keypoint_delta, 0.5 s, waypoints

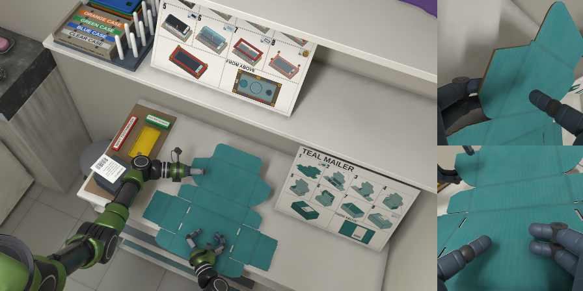R 31 1387 428, 20 34 92, 96 11 -25, 43, tips 0 -31 129, 12 30 130, -12 29 129. L -5 1327 646, 72 63 29, 69 -64 -33, 45, tips 0 31 130, 12 -30 130, -12 -32 132. Base. Camera 1407, 4 87 50, 100 -5 0

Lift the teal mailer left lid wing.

R501507499494500500502504498t500499500i500501500m500502503 L496492498500503490508497494t500500500i500500500m500504498 B500500500
